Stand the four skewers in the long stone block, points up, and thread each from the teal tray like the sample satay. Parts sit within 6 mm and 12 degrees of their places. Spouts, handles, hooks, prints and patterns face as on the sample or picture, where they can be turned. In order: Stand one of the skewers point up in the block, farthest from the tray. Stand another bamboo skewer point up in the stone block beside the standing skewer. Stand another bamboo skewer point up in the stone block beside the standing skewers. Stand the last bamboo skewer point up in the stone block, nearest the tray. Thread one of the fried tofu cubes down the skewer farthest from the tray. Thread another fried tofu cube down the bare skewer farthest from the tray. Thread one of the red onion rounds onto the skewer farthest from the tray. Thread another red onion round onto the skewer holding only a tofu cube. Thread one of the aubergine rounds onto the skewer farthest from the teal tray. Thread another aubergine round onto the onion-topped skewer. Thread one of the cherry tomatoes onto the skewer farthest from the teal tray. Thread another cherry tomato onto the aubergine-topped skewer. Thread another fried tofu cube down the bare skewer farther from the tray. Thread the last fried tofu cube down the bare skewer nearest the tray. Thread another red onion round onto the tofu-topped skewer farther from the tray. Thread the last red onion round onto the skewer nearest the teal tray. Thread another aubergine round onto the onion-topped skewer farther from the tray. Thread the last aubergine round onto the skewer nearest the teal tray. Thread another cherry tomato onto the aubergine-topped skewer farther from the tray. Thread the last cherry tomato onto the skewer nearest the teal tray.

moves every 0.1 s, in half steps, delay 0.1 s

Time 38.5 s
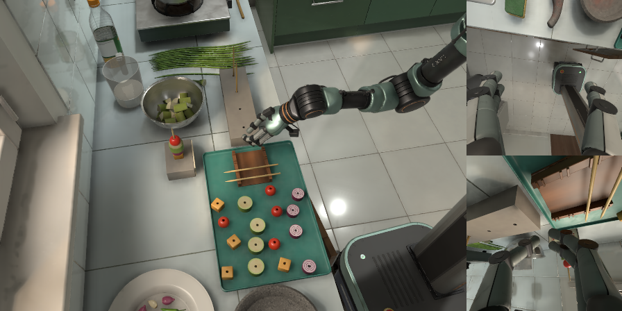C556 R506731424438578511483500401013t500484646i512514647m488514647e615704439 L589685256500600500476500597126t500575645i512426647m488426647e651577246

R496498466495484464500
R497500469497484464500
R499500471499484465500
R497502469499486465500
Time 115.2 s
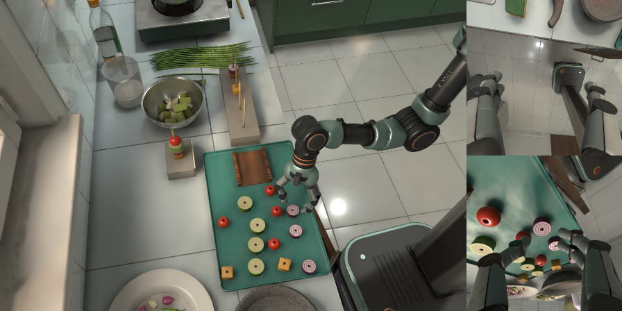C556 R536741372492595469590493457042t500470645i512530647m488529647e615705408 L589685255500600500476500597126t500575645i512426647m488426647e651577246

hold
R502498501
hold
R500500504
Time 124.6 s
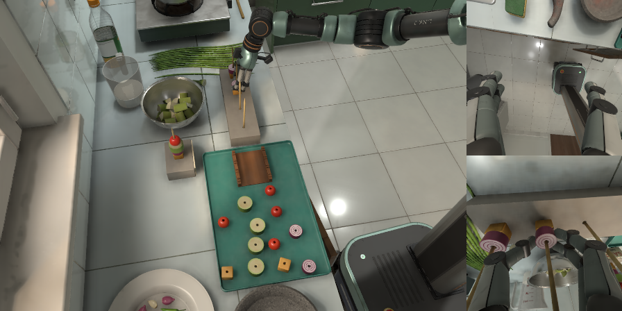C556 R496733482467594490514494401023t500481644i512523646m488520646e593675472 L590685255500600500476500597126t500575645i512426647m488426647e651577246

R504496501t500498500i500503500m500502500
Rt500498500i500503500m500503500
R506494500t500492500i500508500m500509500
R516482504t500488501i500509501m500512500
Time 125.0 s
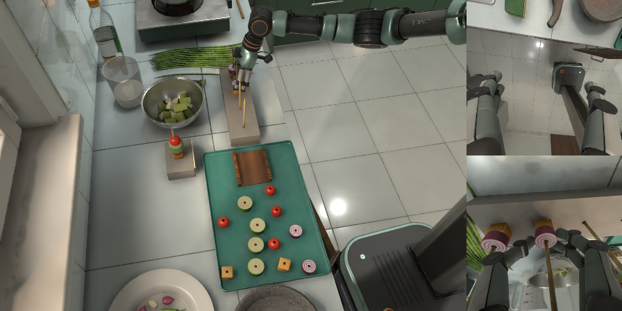C556 R497733482468594490514494401031t500477644i512526646m488523646e594675472 L589685256500600500476500597126t500575645i512426647m488426647e651577246

R527472507i500505500m500509500
R550474509t500494501i500502500
R568484502
R561492471
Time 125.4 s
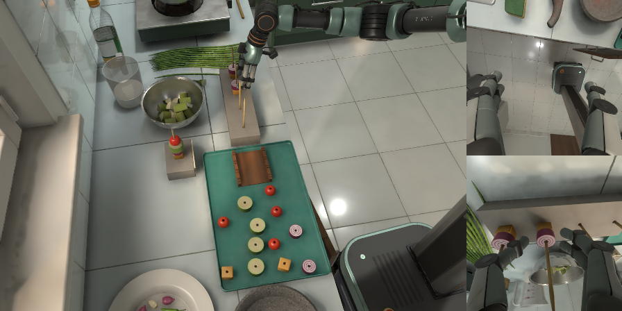C556 R502729484468594490514495401049t500466645i512533646m488533646e600672479 L589685256500600500476500597126t500575645i512426647m488426647e651577246

R543498435
R524502408
R515504392
R510504390499500502500
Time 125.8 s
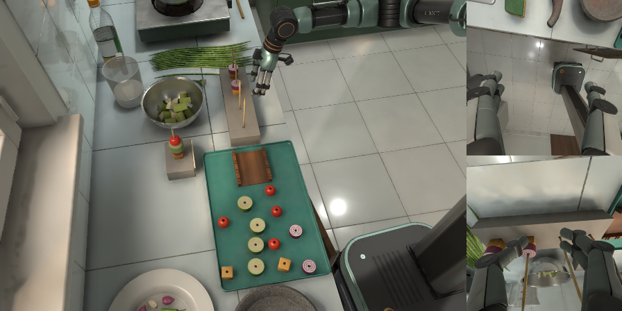C556 R512729469468594490514494401050t500466645i512533646m488533646e610673484 L589685256500600500476500597126t500575645i512426647m488426647e651577246

R511504388
R508502389499498502500
R503502389
R497504389
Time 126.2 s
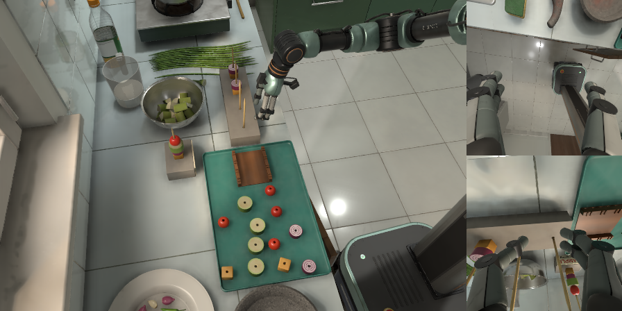C556 R514730444466594490515494401050t500466645i512533646m488533646e609688469 L589685256500600500476500597126t500575645i512426647m488426647e651577246

R493506387499500502500
R489504388
R488504392
R484504395
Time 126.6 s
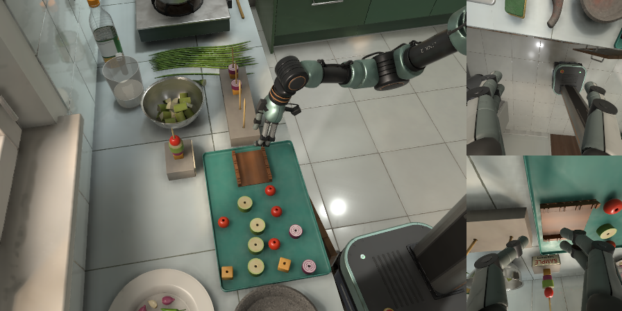C556 R512731420466593489515494401050t500466645i512533646m488533646e605699443 L589685256500600500476500597126t500575645i512426647m488426647e651577246

R480504393
R477504392499500502500
R475506395
R475512395501498503500
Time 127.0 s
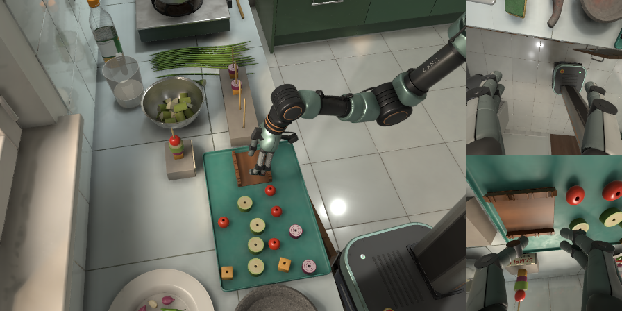C556 R507732399465593489515494401050t500466645i512533646m488533646e602701424 L589685256500600500476500597126t500575645i512426647m488426647e651577246

R478518405
R484528433499500502500
R492534462
R498522488
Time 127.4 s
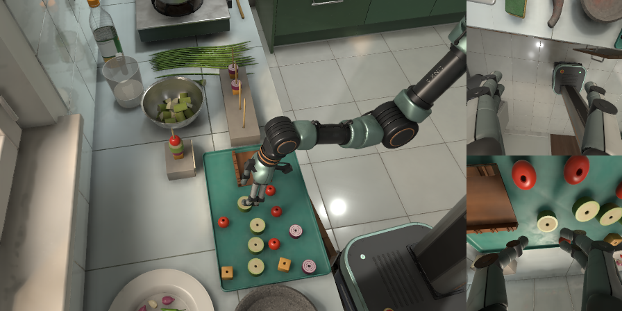C556 R502737378465593490516495401050t500466645i512533646m488533646e598698405 L589685255500600500476500597126t500575645i512426647m488426647e651577246

hold
hold
hold
hold
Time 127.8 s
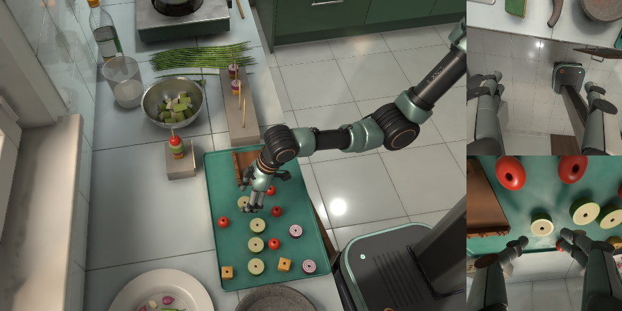C556 R502740377464593489516495401050t500466645i512533646m488533646e599698404 L589685256500600500476500597126t500575645i512426647m488426647e651577246

hold
R500500504
R501500507
R502498505
hold
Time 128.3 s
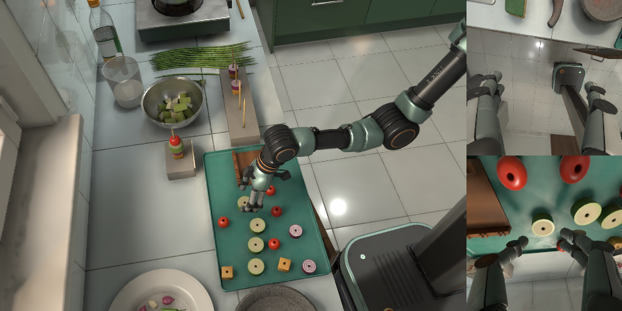C556 R502740377464593489516495401050t500466645i512533646m488533646e599698405 L589685255500600500476500597126t500575645i512426647m488426647e651577246

hold
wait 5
R501514503
R499530502
R501538503
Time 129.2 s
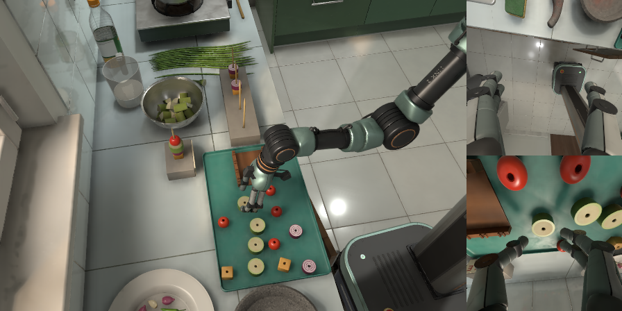C556 R502742377464593489516495401050t500466645i512533646m488533646e599698405 L589685255500600500476500597126t500575645i512426647m488426647e651577246

R501534503
R502520501
hold
hold
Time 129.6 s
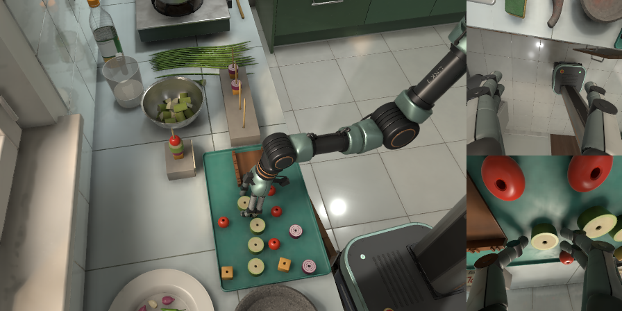C556 R501748377464593489516495401050t500466645i512533646m488533646e599698405 L589685256500600500476500597126t500575645i512426647m488426647e651577246

hold
R501498503
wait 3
Rt500505500i500496500m500495500
hold
Rt500505500i500496500
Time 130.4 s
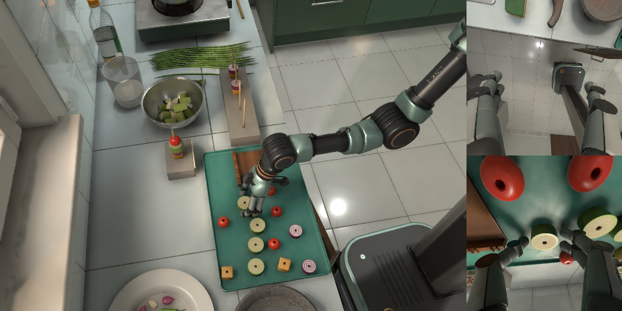C556 R501748377464593489516495401045t500469646i512531646m488530646e599698405 L589685255500600500476500597126t500575645i512426647m488426647e651577246

Rt500505500i500496500m500495500
Rt500505500i500496500m500496500
R501494503t500505500i500496500m500496500
R502474505t500502499i500499500m500499500
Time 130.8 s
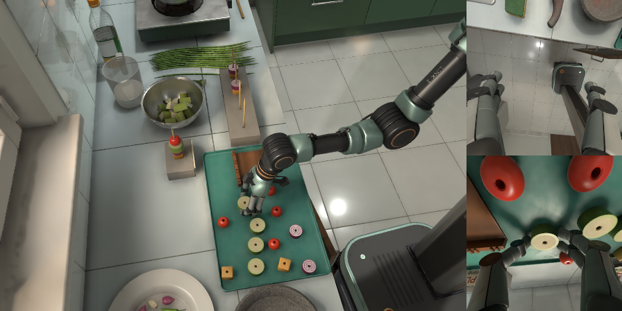C556 R501748377464593489516495401038t500472646i512528646m488527647e599698405 L589685256500600500476500597126t500575645i512426647m488426647e651577246

R501450509t500505498i500497499m500497499
R496436531t500508498i500495499m500494499
R491432559500502500500t500509498i500494499
R487438581500504500500t500509498i500493499m500493499
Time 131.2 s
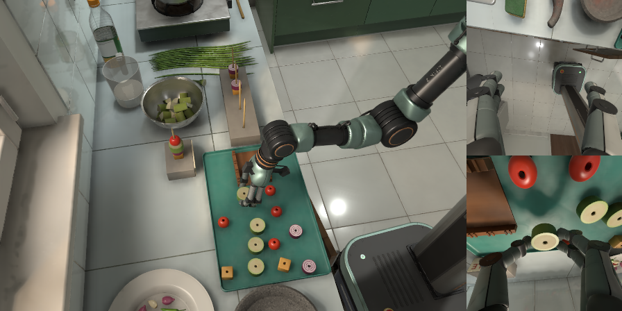C556 R500736384464593490515495401036t500474645i512528646m488526647e597698410 L589685255500600500476500597126t500575645i512426647m488426647e651577246

R484446593
R483448601500504500500i500492498m500493498
R487450598
R485448595500504500500
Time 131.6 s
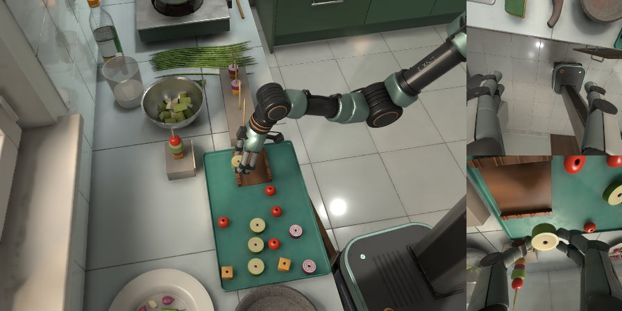C556 R497725404464593491513495401035t500474645i512527646m488526646e592696426 L589685256500600500476500597126t500575645i512426647m488426647e651577246

R485448597
R485450595500504500500
R485448597
R484448599500504500500
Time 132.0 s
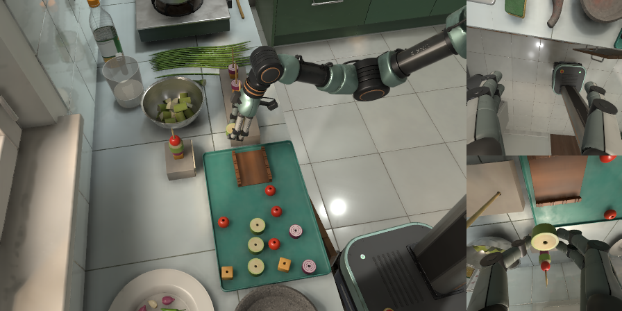C556 R493715423464593491510495401035t500474645i512527646m488526646e588691440 L589685256500600500476500597126t500575645i512426647m488426647e651577246

R487450598
R487450598500504500500
R487448598
R488452599500504500500
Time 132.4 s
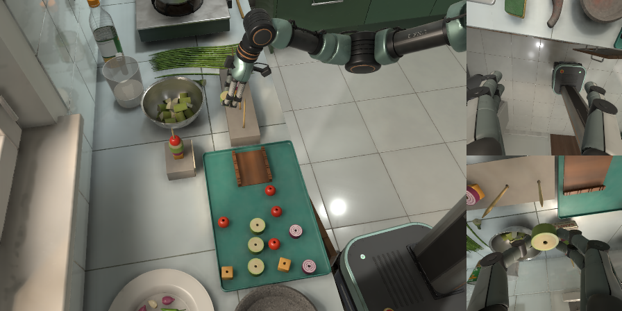C556 R490704444464593492508495400035t500474645i512527646m488526646e585681456 L589685256500600500476500597126t500575645i512426647m488426647e651577246

R494460601
R500468601
R507476606502504501500
R514484609
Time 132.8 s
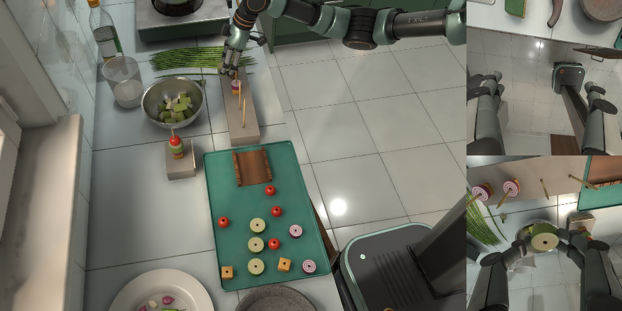C556 R488697466464593493506495400035t500474645i512527646m488526646e584670467 L589685256500600500476500597126t500575645i512426647m488426647e651577246

R519492609
R522498606499502502500
R524500602
R521500582
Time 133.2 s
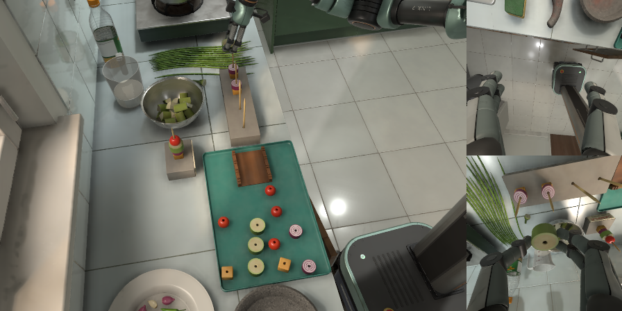C556 R493696493463593493504494400035t500474645i512527646m488526646e590660480 L589685256500600500476500597126t500575645i512426647m488426647e651577246

R514498555
R508498529
R503498508
hold
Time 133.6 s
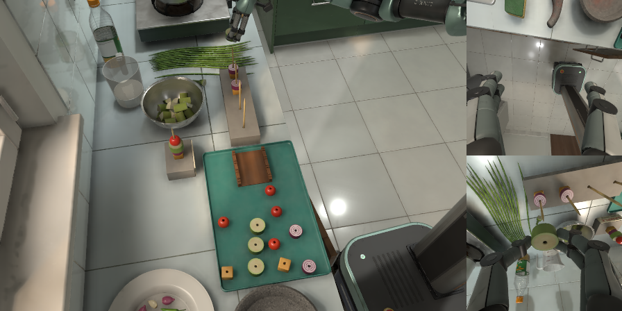C556 R494696501463593493504494400035t500474645i512527646m488526646e591658482 L589685256500600500476500597126t500575645i512426647m488426647e651577246

hold
hold
hold
R505496498
R506496496
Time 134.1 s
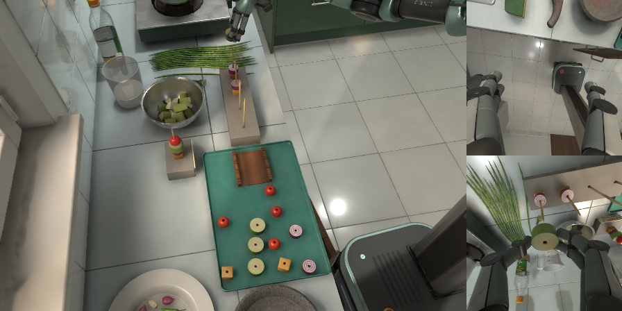C556 R494696501463593494504495400035t500474645i512527646m488526646e591658481 L589685256500600500476500597126t500575645i512426647m488426647e651577246

hold
hold
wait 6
R503514499501500498500t500511497i500492498m500493498
R501530498501500496500t500516495i500487497m500488497
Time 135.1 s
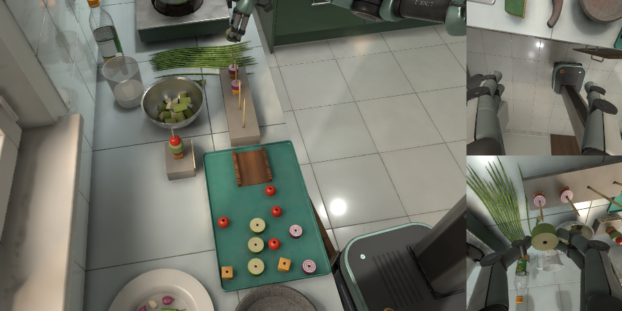C556 R494696500463593494504495400035t500474645i512527646m488526646e591658482 L589685256500600500476500597126t500575645i512426647m488426647e651577246

R501538498t500517494
R502538501501500498500t500518494i500486496m500487497
R504538501
R504536501
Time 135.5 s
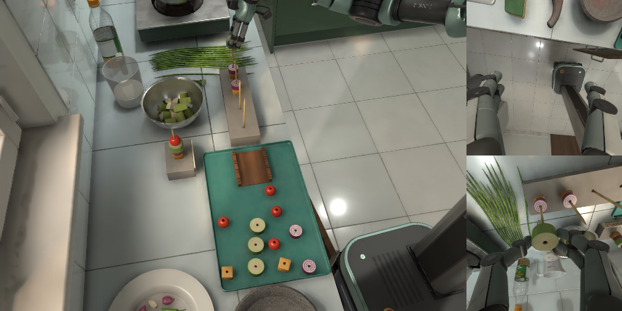C556 R494704501465593494504495400034t500475645i512526646m488525646e590660480 L589685256500600500476500597126t500575645i512426647m488426647e651577246

R505536504
R507548505
R505562504
R501572503
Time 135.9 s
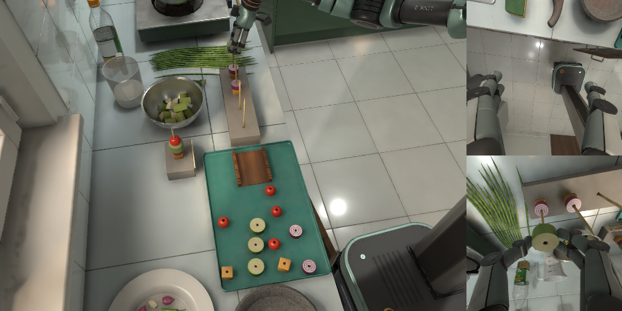C556 R495710501464593494504496400033t500475645i512527646m488525646e590662479 L590685255500600500476500597126t500575645i512426647m488426647e651577246

R501578503
R503576503
R504564501
R504548500
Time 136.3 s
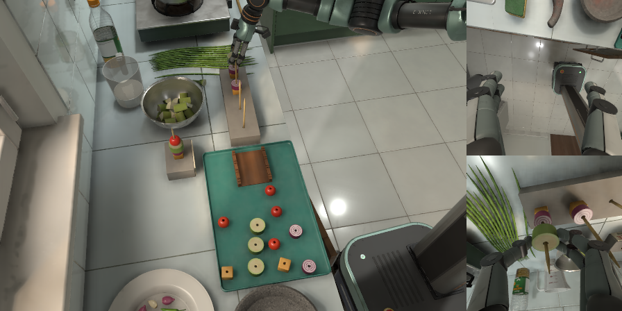C556 R494724502464593494504495400033t500475645i512527646m488525646e588666475 L589685255500600500476500597126t500575645i512426647m488426647e651577246

R504534500
hold
hold
hold
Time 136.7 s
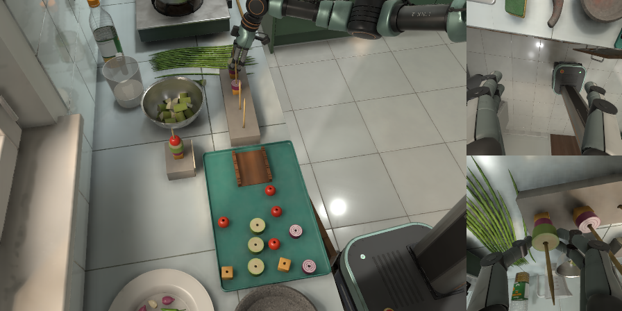C556 R494727501464593494504495400033t500475645i512527646m488525646e588667474 L589685256500600500476500597126t500575645i512426647m488426647e651577246

hold
R506516500t500517494i500484496m500486496
R506520500t500518494
hold
R504516501
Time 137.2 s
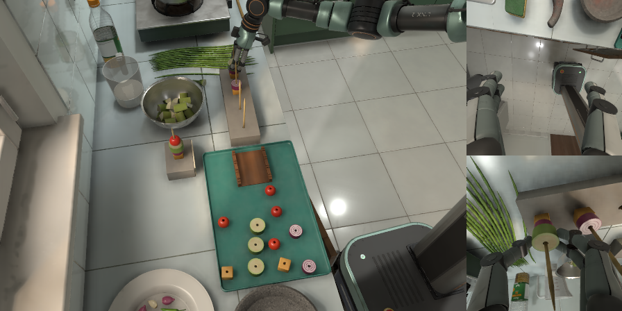C556 R494728501464593494504495400033t500476645i512527646m488525646e588667474 L589685255500600500476500597126t500575645i512426647m488426647e651577246

hold
hold
hold
R504506500t500509497i500492498m500493498
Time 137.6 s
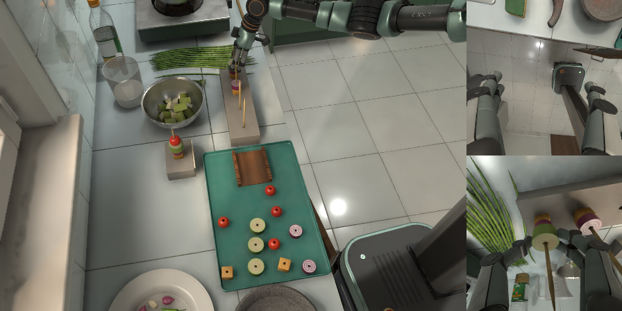C556 R494728501464593494504495400033t500476645i512526646m488525646e588667474 L589685255500600500476500597126t500575645i512426647m488426647e651577246

R504500500t500499500i500499500m500499500
R504498501t500499500i500501500m500501500
R504498501t500498500i500503500m500503500
Rt500497500i500504500m500504500
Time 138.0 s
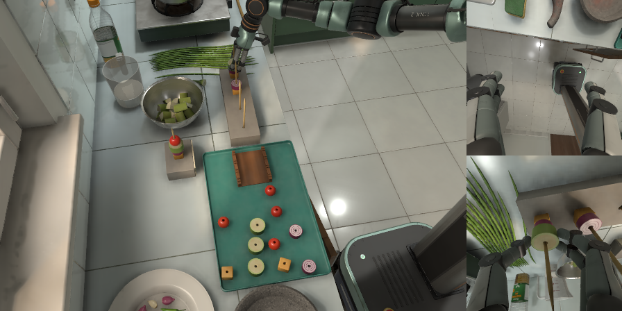C556 R494728502465593494504495400037t500473645i512528646m488526646e588667474 L589685256500600500476500597126t500575645i512426647m488426647e651577246

R506494500t500494500i500506500m500506500
R514482502t500494500m500506500
R528470505i500502500m500504500
R551474503
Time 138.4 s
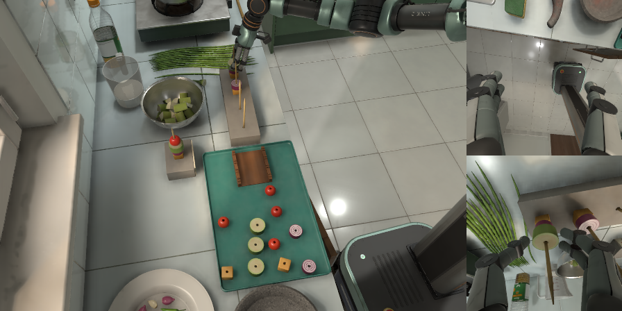C556 R496726502465593494504495400048t500467645i512533646m488532646e590667476 L589685256500600500476500597126t500575645i512426647m488426647e651577246

R566484496i500499501
R556494469499498502500
R539498436497496501500
R519504409498494499500
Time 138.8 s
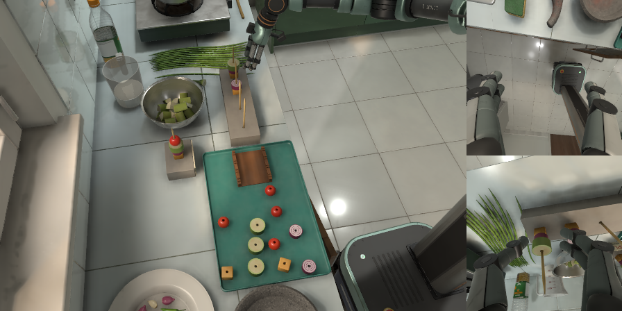C556 R508724498464593494504496400050t500466645i512533647m488533646e605663488 L590685256500600500476500597126t500575645i512426647m488426647e651577246

R506506395498492499500
R502506389498492499500
R503506389500494500500
R503506389500494500500
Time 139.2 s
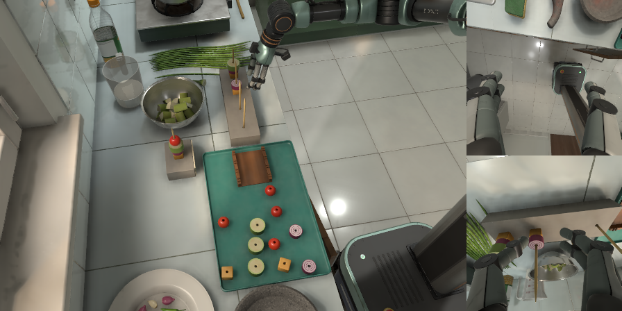C556 R509726472465593492510495401049t500466645i512533647m488533646e609670485 L589685256500600500476500597126t500575645i512426647m488426647e651577246

R504504394500492500500
R503504391500490500500
R502506389500490500500
R502506393500486500500
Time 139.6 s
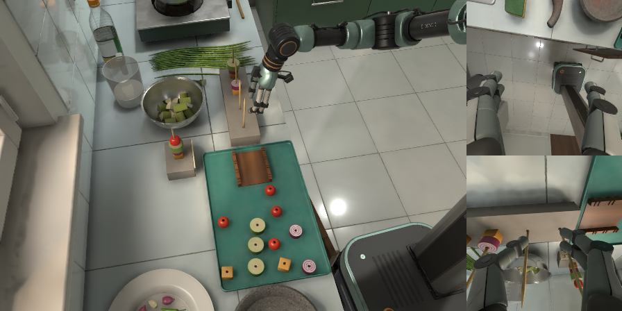C556 R509727448466593490516495401049t500466645i512533647m488533646e606684472 L589685256500600500476500597126t500575645i512426647m488426647e651577246

R503506389499482502500
R503506391499480502500
R503506391498478499500
R502506393498474499500
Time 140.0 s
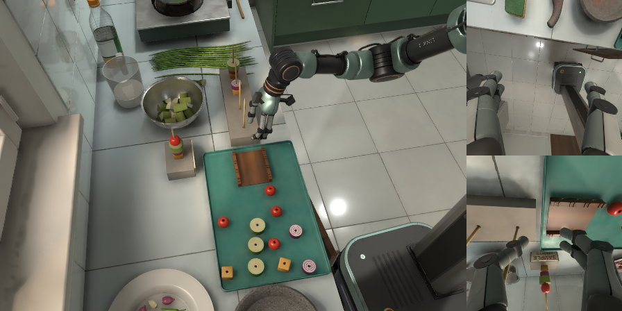C556 R509729424467593484531495405049t500466645i512533647m488533646e603695453 L589685256500600500476500597126t500575645i512426647m488426647e651577246

R502506393500470500500
R501508395500468500500
R501506395499466502500
R501506395499466502500
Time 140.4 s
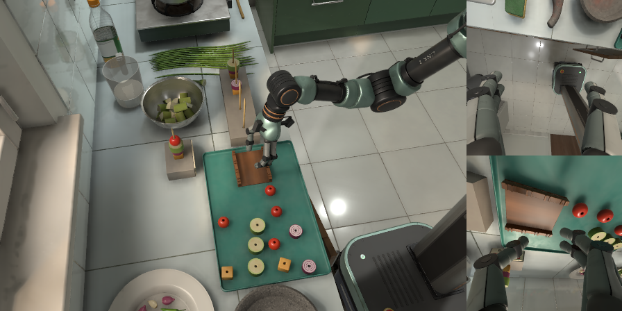C556 R509731400472593477553495415049t500466645i512533647m488533646e600700432 L589685256500600500476500597126t500575645i512426647m488426647e651577246

R502506393500464500500
R501506390500462500500
R500506392497464501500
R501512395497464501500
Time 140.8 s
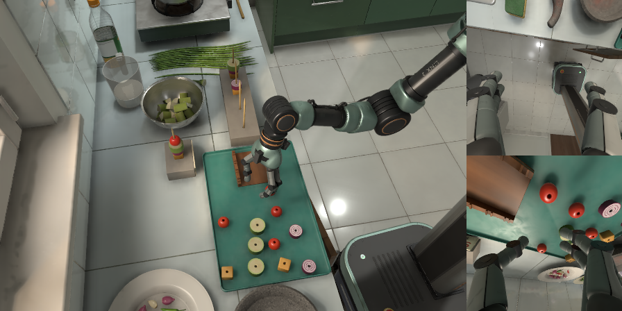C556 R509732379478593471572495430049t500466645i512533647m488533646e597699417 L589685256500600500476500597126t500575645i512426647m488426647e651577246

R503520402499466502500
R502528432500476500500
R502534462500486500500
R501524487
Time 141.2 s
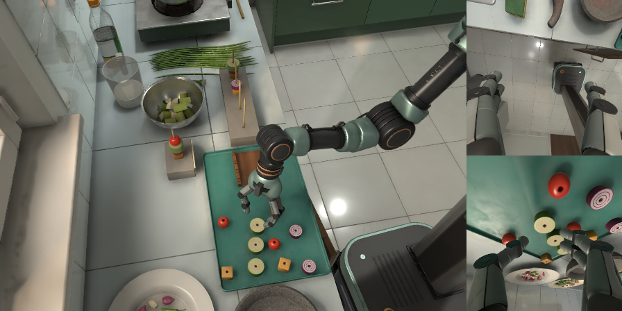C556 R510738360485593466585495447049t500466645i512533647m488533646e594695403 L589685255500600500476500597126t500575645i512426647m488426647e651577246

hold
hold
R503498503
hold
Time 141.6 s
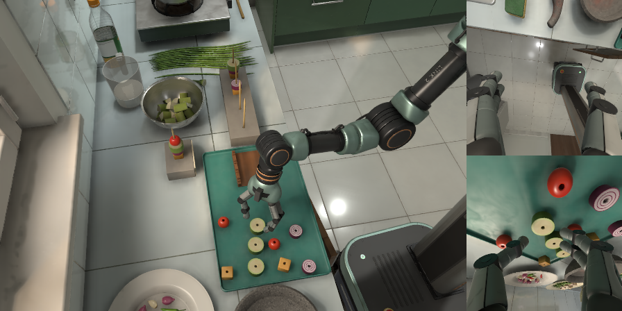C556 R510740359485593466586495448049t500466645i512533647m488533646e594694402 L589685256500600500476500597126t500575645i512426647m488426647e651577246

hold
R501498503
R500498506
hold
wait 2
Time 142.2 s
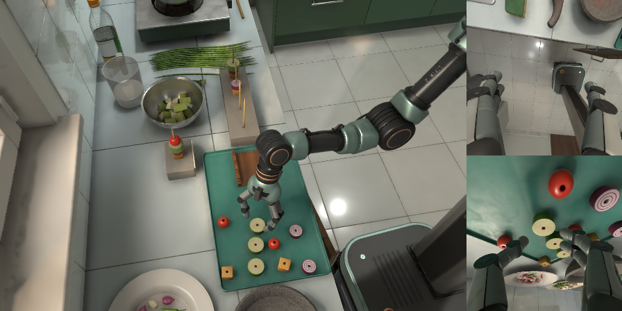C556 R509740360485593466586495448049t500466645i512533647m488533646e594694402 L589685255500600500476500597126t500575645i512426647m488426647e651577246

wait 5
R502514501
R502532501498498499500
R502538501
R501534503
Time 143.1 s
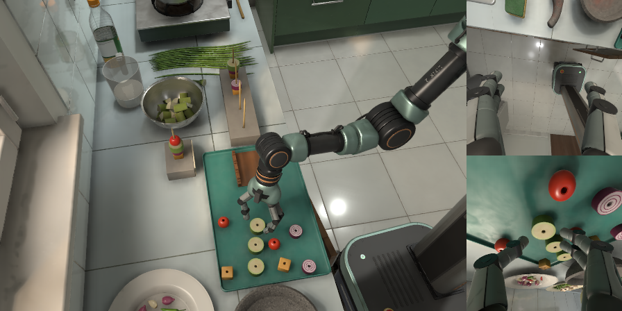C556 R509744360486593466586494449049t500466645i512533647m488533646e594695403 L589685255500600500476500597126t500575645i512426647m488426647e651577246

R501518503
R501504503
hold
hold
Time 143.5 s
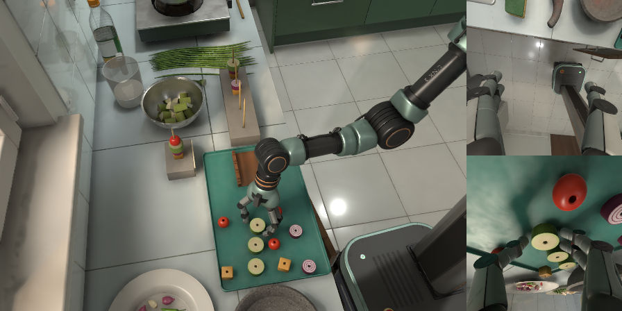C556 R509748360486593465586494449049t500466645i512533647m488533646e594695403 L589685255500600500476500597126t500575645i512426647m488426647e651577246

hold
R504498501499502502500t500504501i500495500m500496501
hold
Rt500504500i500495500m500495500
Rt500505500i500495500m500494500
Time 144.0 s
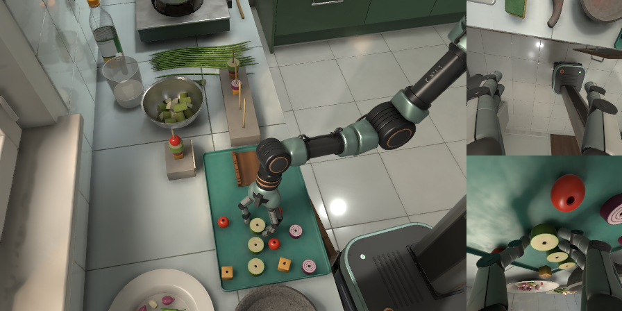C556 R510748360485593465586495448043t500469646i512529647m488530647e595695403 L589685256500600500476500597126t500575645i512426647m488426647e651577246

Rt500505500i500495500m500494500
R501494503t500501500i500499500m500495500
R500474504t500502499i500498499m500499499
R501452509t500506499i500496499m500497499
